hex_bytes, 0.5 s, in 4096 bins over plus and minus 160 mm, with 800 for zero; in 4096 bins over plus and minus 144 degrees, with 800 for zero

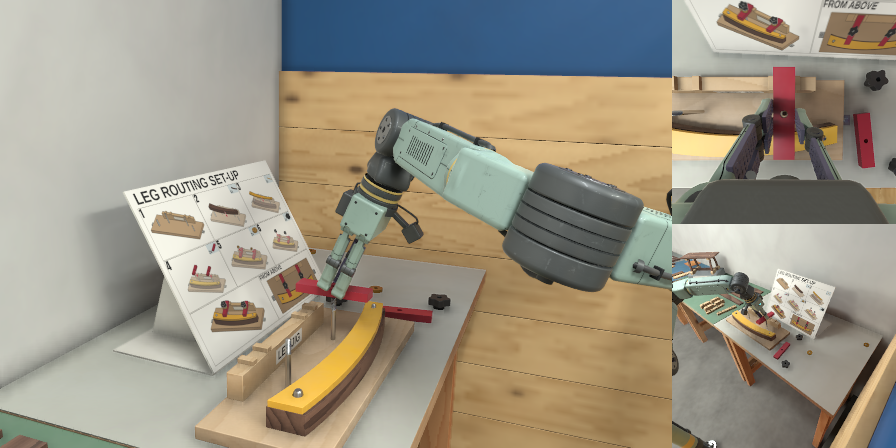R 11 302 890, -37 92 14, 36 0 93, 27. Base. Camera 424, 1 23 97, 100 -2 0

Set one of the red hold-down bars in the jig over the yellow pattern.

7E480583A800800800D8C800800800
